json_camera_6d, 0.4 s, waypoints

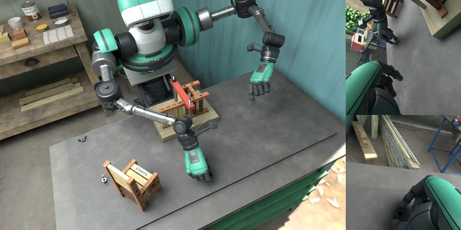R 136 225 885, 44 60 67, 2 74 -67, 13, tips 16 26 125, 16 64 125, 7 44 75, -10 40 66, -21 40 59. L 363 -80 976, 32 82 48, 77 -52 38, 55, tips 15 0 125, 15 -94 126, 6 -44 74, -10 -41 66, -21 -39 59. Base. Camera 843, -9 -67 -74
{"right": {"position": [0.136, 0.225, 0.885], "rotation": [0.898, -0.309, -0.314, 0.018, 0.738, -0.675], "gripper": 0.013, "thumb": [0.016, 0.026, 0.125], "index": [0.016, 0.064, 0.125], "middle": [0.007, 0.044, 0.075], "ring": [-0.010, 0.040, 0.066], "little": [-0.021, 0.040, 0.059]}, "left": {"position": [0.363, -0.080, 0.976], "rotation": [-0.556, -0.242, 0.795, 0.766, -0.521, 0.377], "gripper": 0.055, "thumb": [0.015, 0.000, 0.125], "index": [0.015, -0.094, 0.126], "middle": [0.006, -0.044, 0.074], "ring": [-0.010, -0.041, 0.066], "little": [-0.021, -0.039, 0.059]}, "base": [0.000, 0.000, 0.000]}

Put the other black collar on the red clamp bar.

{"right": {"position": [0.130, 0.196, 0.875], "rotation": [0.898, -0.333, -0.286, 0.053, 0.729, -0.683], "gripper": 0.000, "thumb": [0.015, 0.033, 0.123], "index": [0.016, 0.059, 0.124], "middle": [0.007, 0.044, 0.074], "ring": [-0.010, 0.040, 0.065], "little": [-0.021, 0.040, 0.059]}, "left": {"position": [0.363, -0.080, 0.976], "rotation": [-0.557, -0.243, 0.794, 0.766, -0.521, 0.377], "gripper": 0.055, "thumb": [0.015, 0.000, 0.125], "index": [0.015, -0.094, 0.126], "middle": [0.006, -0.044, 0.074], "ring": [-0.010, -0.041, 0.065], "little": [-0.021, -0.039, 0.059]}, "base": [0.000, 0.000, 0.000]}
